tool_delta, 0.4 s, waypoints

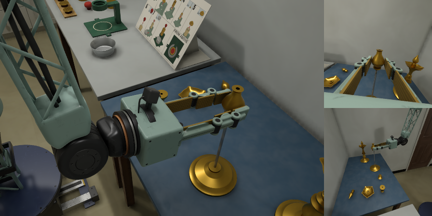R 159 433 447, 88 14 46, 46 -2 -89, 51. Camera 730, 1 70 71, 100 -2 0

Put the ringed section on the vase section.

R343496516500504503490
